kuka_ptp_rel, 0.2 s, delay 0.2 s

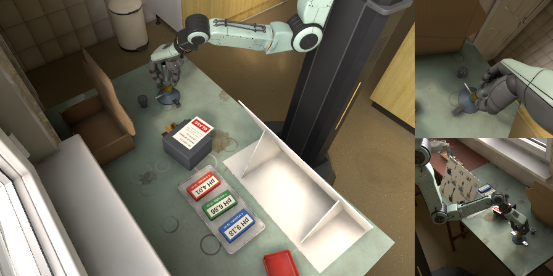R joints 20 -2 107 -21 -74 36, 505 -211 88, 0 1 -100, 56 -83 0, 37, tips 20 28 148, 31 84 150, 8 84 149, -14 48 80. Torso joints 732. Camera 782 594 855, -29 -52 -80, -87 49 0

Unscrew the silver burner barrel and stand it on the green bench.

PTP_REL {A1 -2.92, A2 4.34, A3 -5.20, A4 -5.44, A5 -9.70, A6 16.15}
GRIP(37.3)
